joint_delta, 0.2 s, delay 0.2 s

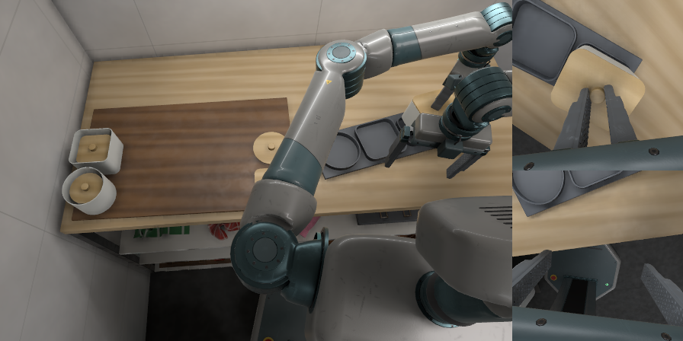R joints 99 23 -76 133 -72 97 -68, 382 -62 224, 0 0 -100, 0 -100 0, 128. L joints 90 -6 -82 65 86 -98 136, 642 -141 152, 0 0 -100, 91 -41 0, 20. Torso joints 700. Base. Camera -28 209 922, 42 13 -90, 22 -97 -4

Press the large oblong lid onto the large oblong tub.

L498497500496497503499480 B500500500
